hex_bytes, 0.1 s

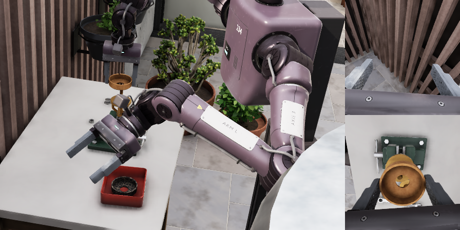R -86 805 1530, -1 100 0, -100 -1 1, 72. L -128 747 1007, -71 47 -53, -60 0 80, 98. Base. Camera 1839, 5 51 86, 100 -9 0

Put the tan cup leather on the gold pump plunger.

7FE7FA88B8008008005EF8008058038008008001C9800800800
